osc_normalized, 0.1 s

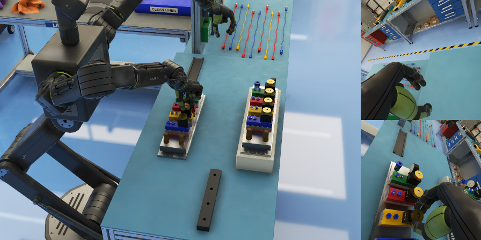R 430 -30 112, 0 -1 -100, 37 93 -1, 19, tips 15 29 124, 24 62 125, 6 62 126, -10 42 56, -22 42 51. L 508 339 207, 0 3 -100, -78 -62 -2, 36, tips 15 -21 124, 24 -72 125, 7 -72 125, -10 -40 66, -22 -40 59. Base. Camera 722 -1368 1122, -18 77 -62, 98 21 -3

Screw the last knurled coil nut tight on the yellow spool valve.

[0.000, -0.004, -0.001, -0.003, 0.001, -0.209, 0.92, 0.000, 0.000, 0.000, 0.000, 0.000, 0.000, 0.000, 0.000, 0.000, 0.000, 0.000, 0.000, 0.000, 0.000, 0.000, 0.000, 0.000, 0.000, 0.000, 0.000, 0.000, 0.26, 0.000, 0.000, 0.000, 0.000, 0.000, 0.000, 0.000, 0.000, 0.000, 0.000, 0.000, 0.000, 0.000, 0.000, 0.000, 0.000, 0.000, 0.000]
